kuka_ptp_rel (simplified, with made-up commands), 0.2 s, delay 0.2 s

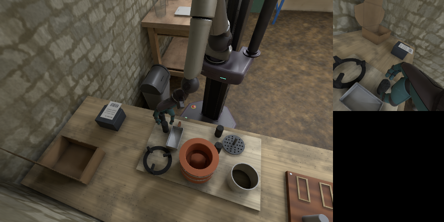R joints 5 30 10 121 87 -33 -23, 520 -51 918, 26 12 -96, 41 -91 0, 44, tips 15 17 125, 24 76 126, 6 76 126, -10 41 60, -21 39 54. Torso joints 698. Camera 832 246 1600, -44 -39 -81, -55 83 -10

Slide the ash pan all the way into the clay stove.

PTP_REL {A1 -3.65, A2 1.93, A3 0.90, A4 3.01, A5 -1.82, A6 -3.49, A7 10.38}
GRIP(44.6)
SET_ring({ring_x 0.0, ring_y -0.6, ring_z 1.0})
SET_little({little_x -0.4, little_y -0.2, little_z 1.3})
